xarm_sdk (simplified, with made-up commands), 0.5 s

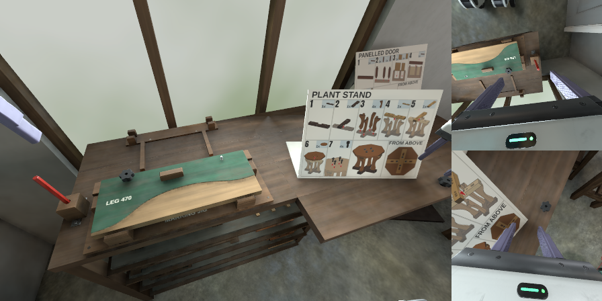R 417 -706 112, 19 -28 -94, -92 -40 -7, 60. L 430 351 337, 20 -1 -98, -11 99 -3, 128. Base. Head -9 46. Camera 150 -12 548, 69 -10 -72, -15 -99 0
right.set_servo_cartesian([417.1, -706.3, 112.0, -175.9, -19.6, -68.0])
right.set_gripper_position(397)
left.set_servo_cartesian([430.3, 350.6, 336.8, -178.3, 11.5, -173.2])
left.set_gripper_position(850)
base.move(0.0, 0.0, 0.0)
head.move(-8.5, 45.8)

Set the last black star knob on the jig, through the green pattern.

right.set_servo_cartesian([400.0, -783.3, 81.1, -179.7, -21.8, -80.7])
left.set_servo_cartesian([430.4, 350.5, 336.7, -178.3, 11.4, -173.2])
head.move(-8.4, 45.8)
